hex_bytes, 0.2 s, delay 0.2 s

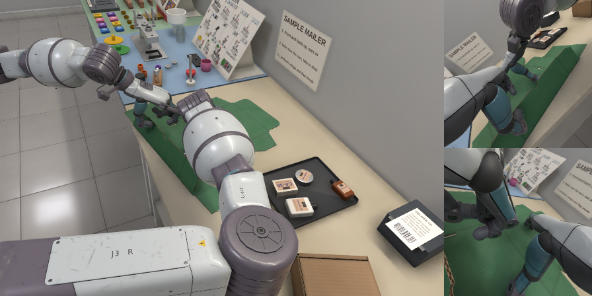R -32 692 794, -8 100 6, 37 -2 93, 119, tips 21 -43 131, 30 160 130, 5 161 131. L -162 629 778, 10 99 2, -98 10 -18, 25, tips 24 -27 132, 25 -91 135, 8 -54 93. Base. Camera 690, 4 68 74, 100 -6 0

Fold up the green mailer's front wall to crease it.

8008008008008008000008008008008008008008008008007D17C08D6800800800CE1800800800800800800800800800800800800
